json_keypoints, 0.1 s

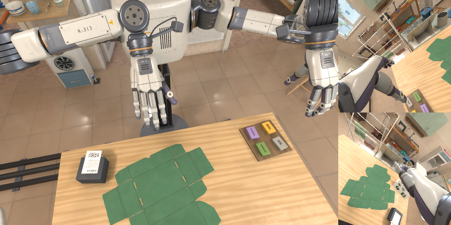R 448 -52 1319, 0 0 -100, 100 0 0, 30, tips 60 101 76, 26 141 100, 4 152 104, -18 143 100, -39 120 89. L 533 355 1324, 0 0 -100, -100 0 0, 96, tips 15 12 123, 21 -106 124, 4 -106 125, -13 -107 122, -28 -104 102. Base. Camera 804 -64 1762, -56 8 -82, 19 98 -4
{"right": {"points": [448.1, -52.2, 1439.2, 423.0, -52.1, 1319.2, 473.2, -52.1, 1319.2], "thumb": [60.1, 101.0, 76.1], "index": [26.1, 140.8, 100.4], "middle": [4.4, 151.6, 103.7], "ring": [-17.6, 142.6, 100.3], "little": [-38.7, 120.1, 88.9]}, "left": {"points": [532.8, 354.6, 1443.5, 474.8, 354.6, 1323.5, 590.8, 354.5, 1323.5], "thumb": [15.1, 12.0, 123.1], "index": [21.1, -105.7, 124.2], "middle": [4.0, -106.2, 125.3], "ring": [-12.5, -106.9, 121.5], "little": [-28.1, -104.4, 102.2]}, "base": [0.0, 0.0, 0.000]}

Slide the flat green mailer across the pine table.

{"right": {"points": [449.6, -51.8, 1439.2, 424.8, -51.8, 1319.2, 474.5, -51.6, 1319.2], "thumb": [57.1, 103.0, 75.1], "index": [26.1, 141.9, 99.3], "middle": [4.3, 153.1, 102.1], "ring": [-17.6, 144.6, 97.5], "little": [-39.3, 122.4, 85.4]}, "left": {"points": [532.8, 354.8, 1443.5, 474.8, 354.8, 1323.5, 590.8, 354.7, 1323.5]}}
